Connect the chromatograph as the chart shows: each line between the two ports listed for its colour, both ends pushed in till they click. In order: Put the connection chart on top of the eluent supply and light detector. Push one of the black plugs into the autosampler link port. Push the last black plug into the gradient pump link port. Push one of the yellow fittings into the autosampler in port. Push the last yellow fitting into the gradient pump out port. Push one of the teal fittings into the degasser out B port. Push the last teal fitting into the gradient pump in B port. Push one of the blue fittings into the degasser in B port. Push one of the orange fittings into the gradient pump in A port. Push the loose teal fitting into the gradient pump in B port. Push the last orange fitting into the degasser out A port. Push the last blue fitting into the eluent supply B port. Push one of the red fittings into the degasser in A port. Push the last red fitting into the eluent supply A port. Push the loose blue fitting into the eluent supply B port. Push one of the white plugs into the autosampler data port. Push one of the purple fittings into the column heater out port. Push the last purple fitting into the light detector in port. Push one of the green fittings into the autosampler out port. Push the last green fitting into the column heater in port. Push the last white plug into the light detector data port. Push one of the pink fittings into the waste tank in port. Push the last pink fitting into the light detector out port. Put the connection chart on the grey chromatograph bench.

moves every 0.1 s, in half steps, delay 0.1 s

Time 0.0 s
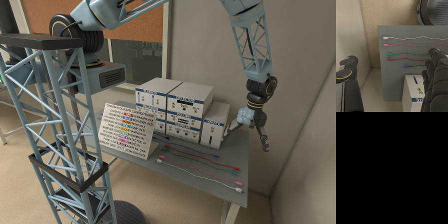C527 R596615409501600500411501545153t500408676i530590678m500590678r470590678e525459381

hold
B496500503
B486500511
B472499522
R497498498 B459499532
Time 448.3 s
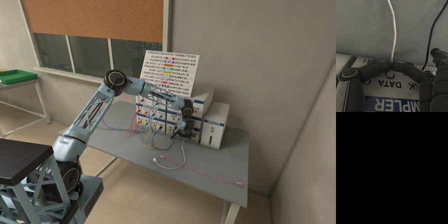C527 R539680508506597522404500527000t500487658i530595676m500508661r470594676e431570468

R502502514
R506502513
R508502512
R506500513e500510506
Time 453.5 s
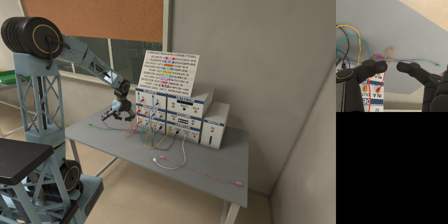C527 R424640497492596526400491500019t500478658i530625657m500520660r470625657e399512387

R378508570503484500500
R383512576503484500500
R388516582504484502500
R395520589504486502500e474522579
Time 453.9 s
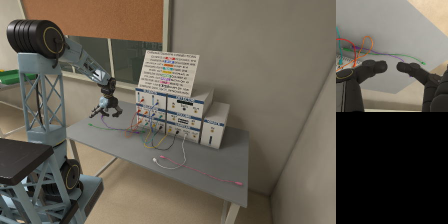C527 R399643513489596526401492489019t500478658i530625657m500520660r470625657e396514399

R403526598504486502500e470528590
R409532606504486502500e472536599
R423536613504486502500e475544605
R431538616504486502500
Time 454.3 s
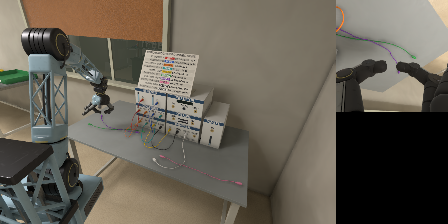C527 R379649535486595526403492479019t500478658i530625657m500520660r470625657e389521419

R437542619504488502500
R444544621504490502500
R447548621504492502500
R447550621503492500500
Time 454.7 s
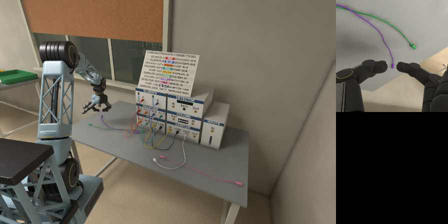C527 R366658560484595526405491471019t500478658i530625657m500520660r470625657e385535442

R450554619503494500500
R456560610e470590590
R464562595
R472560575
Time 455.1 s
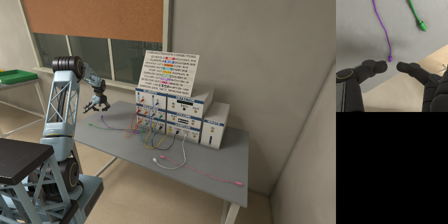C527 R356670582483595525405491469019t500478658i530625657m500520660r470625657e378554461

R482552556
R489540542
R494526527
hold
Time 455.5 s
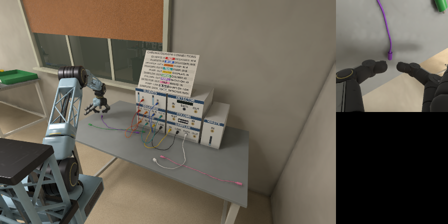C527 R352679591483595525405492469019t500478658i530625657m500520660r470625657e377565469

hold
hold
hold
hold
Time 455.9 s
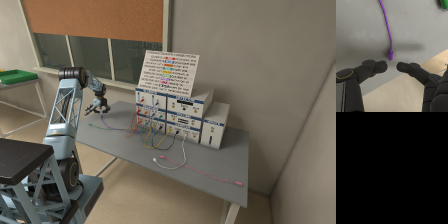C527 R352679592483595526405492469019t500478658i530625657m500520660r470625657e377565469

hold
R501498502
hold
R503500500
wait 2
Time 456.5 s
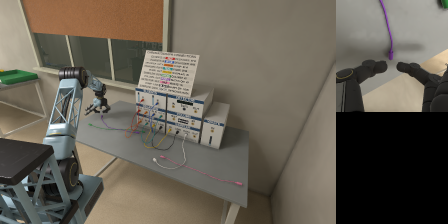C527 R353679592483595526405492469019t500478658i530625657m500520660r470625657e377565469

R497518500500498500500
R496538498
R496554498500498500500
R497552497
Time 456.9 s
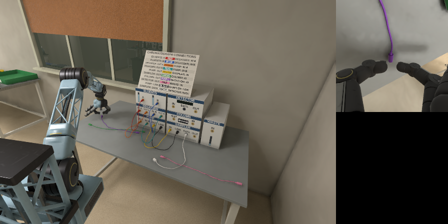C527 R352684592483595526406492468019t500478658i530625657m500520660r470625657e377568472

R499542498
R500532500
R500516500
hold
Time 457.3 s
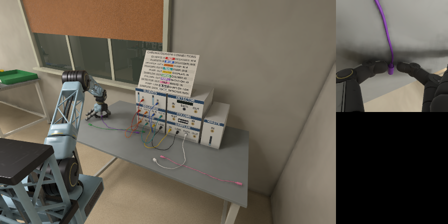C527 R352692592483595526406492467018t500479656i530625657m500520660r470625657e377571473

Rt500499502
Rt500499503
Rm500498500
Rt500503502m500495500
Rm500495500
Rm500495500
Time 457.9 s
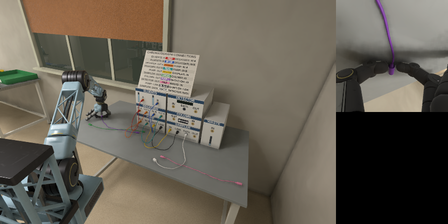C527 R352692592483595527406492467013t500481656i530625657m500517660r470625657e377571473

R497508497t500502502m500495500
Rt500502502m500495500
Rt500502502m500495500
Rt500500499i500499501m500495497
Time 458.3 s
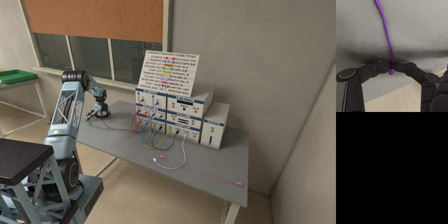C527 R352691592483595526406492467005t500484657i530625657m500512661r470625657e377571473

Rt500506496i500495504m500487491r500496503
Rt500512493i500493506m500479485r500493506
Rt500515492i500493506m500477484r500493506
R499498498t500514493i500492506m500479486r500492506
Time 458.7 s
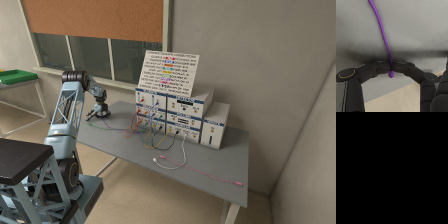C527 R352692592483595526406492467000t500485656i530620661m500507657r470620661e377571473

R499490498i500492506m500480488r500492506e497496497
R500482500t500511495i500492506m500482490r500492506e496492495
R500478500t500509496i500492505m500485492r500492505e498490494
R500472500t500508496i500493504m500488493r500496503e499488493
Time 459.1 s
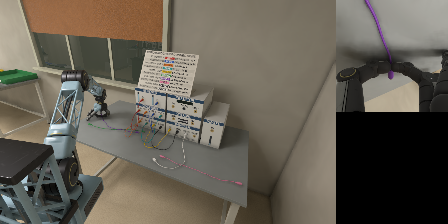C527 R352689592482595526406492467000t500486657i530612667m500507659r470611668e377569472

R500470500t500506497i500494503m500491495r500498501e501488492
R500464500t500504499i500494503m500494498e501486492
R500462500t500503499i500499500m500496498r500504497e499484490
R500474500i500504498r500503497e499490493
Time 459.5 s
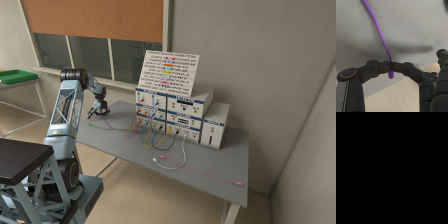C527 R352683592483595526406492467000t500486658i530603672m500507660r470607671e377566470

Ri500507496e499498498
hold
Ri500504498r500502499
R500494500
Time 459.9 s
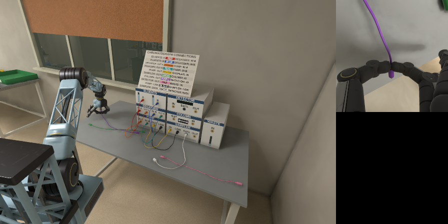C527 R352681591483595526406492467000t500486658i530609668m500507660r470610668e377566470

R499476498
R497450497i500501499r500501499
R498422494
R498400494
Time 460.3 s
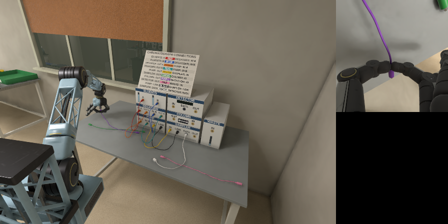C527 R352674591483595526406492467000t500486658i530612667m500507660r470612667e377561467

R496382493e498458467
R493370492e497458466
R492366491498500501500r500501500e498462467
R493366492i500501499r500502499e499468472
